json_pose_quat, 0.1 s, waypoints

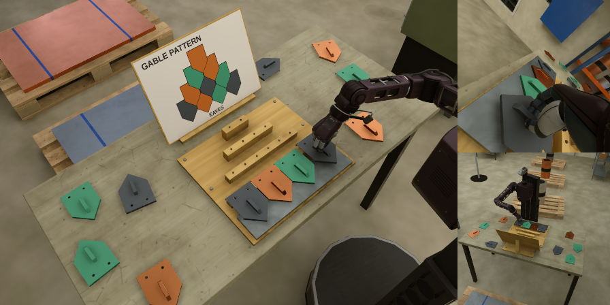R 380 149 58, 2 4 -100, -27 96 3, 7, tips 13 30 103, 19 51 105, 6 50 104, -9 35 47, -18 35 43. Base. Camera -175 709 1055, 54 -22 -81, -41 -91 -2
{"arm": {"position": [0.380, 0.149, 0.058], "rotation": [0.013, -0.138, 0.990, 0.016], "gripper": 0.007, "thumb": [0.013, 0.030, 0.103], "index": [0.019, 0.051, 0.105], "middle": [0.006, 0.050, 0.104], "ring": [-0.009, 0.035, 0.047], "little": [-0.018, 0.035, 0.043]}, "base": [0.000, 0.000, 0.000]}

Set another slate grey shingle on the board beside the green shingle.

{"arm": {"position": [0.377, 0.148, 0.054], "rotation": [0.013, -0.135, 0.991, 0.015], "gripper": 0.000, "thumb": [0.014, 0.042, 0.099], "index": [0.018, 0.044, 0.102], "middle": [0.005, 0.044, 0.102], "ring": [-0.008, 0.034, 0.048], "little": [-0.018, 0.034, 0.043]}, "base": [0.000, 0.000, -0.001]}
